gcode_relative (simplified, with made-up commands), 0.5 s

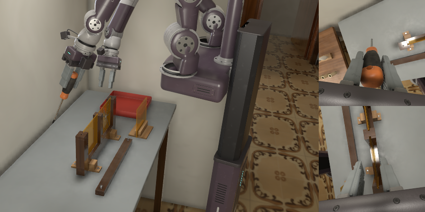R 425 54 281, -8 41 -91, 98 20 0, 32. L 367 393 423, 31 21 -93, -30 -91 -30, 33. Base. Camera -326 1354 928, 32 -84 -44, -92 -39 8

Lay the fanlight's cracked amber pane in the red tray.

T1 G91 G1 X-3.4 Y17.4 Z-88.4 A-0.1 B0.1 C-0.5 S28.3
T2 G91 G1 X0.3 Y0.2 Z-0.2 A0.0 B0.0 C0.0 S0.0
